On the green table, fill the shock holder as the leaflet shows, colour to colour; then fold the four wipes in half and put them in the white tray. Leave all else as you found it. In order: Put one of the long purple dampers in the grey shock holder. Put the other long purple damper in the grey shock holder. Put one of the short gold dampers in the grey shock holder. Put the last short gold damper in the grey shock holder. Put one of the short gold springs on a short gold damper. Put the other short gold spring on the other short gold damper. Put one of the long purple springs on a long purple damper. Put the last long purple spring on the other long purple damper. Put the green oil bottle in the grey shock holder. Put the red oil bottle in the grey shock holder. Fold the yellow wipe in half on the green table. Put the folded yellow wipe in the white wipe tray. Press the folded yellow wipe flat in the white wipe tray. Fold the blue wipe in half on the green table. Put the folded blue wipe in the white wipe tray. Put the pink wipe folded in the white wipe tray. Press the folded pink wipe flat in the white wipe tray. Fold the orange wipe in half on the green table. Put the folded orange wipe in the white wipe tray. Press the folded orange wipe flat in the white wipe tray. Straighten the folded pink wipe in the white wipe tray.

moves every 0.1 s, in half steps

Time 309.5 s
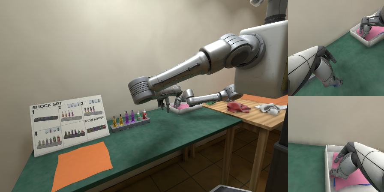C515 R568610551466593515501484599012t515531635i517571636m507547581r489544571e673565501 L536589490512599496544491411038t512486634i516411635m507453581r489456571e497528392

R502506499
R502508499500502500500
R502506499
R502504499503502500500
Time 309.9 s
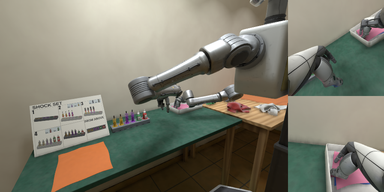C515 R568612551466593516502484599012t515531634i517571636m507547581r489544571e672565500 L536589490512599496544491411038t512486634i516411635m507453581r489456571e497528392

R502504499e495496504
hold
R503504500t500499500
hold
hold
